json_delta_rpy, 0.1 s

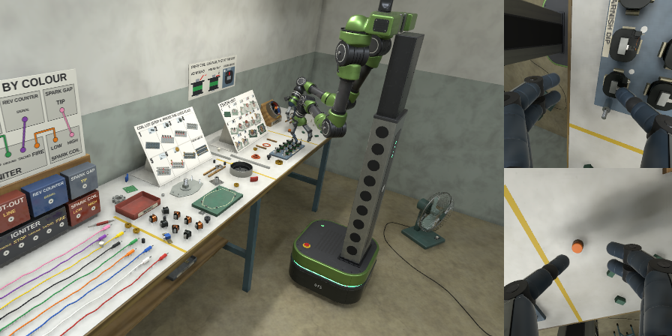R 549 -269 93, 0 0 -100, -20 -98 0, 44, tips 0 -31 145, 12 30 147, -12 31 147. L 352 -28 67, -34 0 -94, 94 2 -34, 66, tips 0 42 145, 12 -41 147, -12 -40 146. Base. Camera -439 2006 914, 43 -78 -45, -85 -52 9

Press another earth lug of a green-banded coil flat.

{"left": {"position": {"x": -0.6, "y": 12.6, "z": 2.2}}}
